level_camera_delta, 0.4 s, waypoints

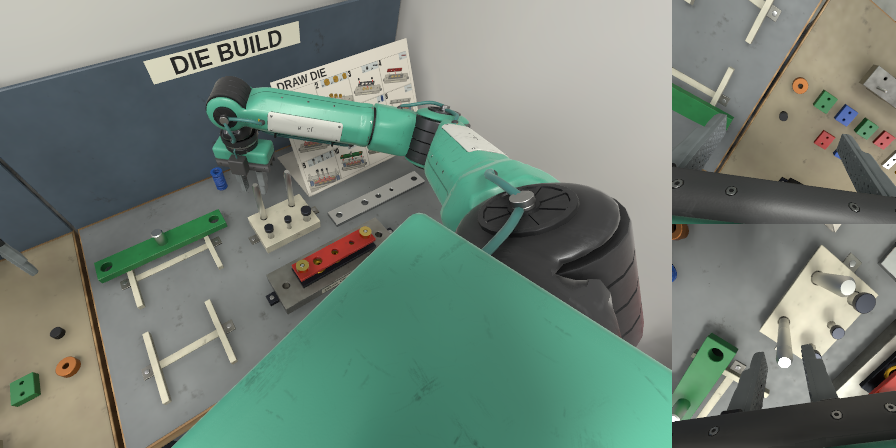R -183 544 516, 1 100 0, 98 -1 -19, 34. L -493 432 195, 0 100 0, -57 0 -82, 110. Base. Head -47 53. Camera 686, 0 80 60, 100 0 0

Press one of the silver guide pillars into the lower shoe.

R500529500500500501500 L500500500 B500500500 E501500
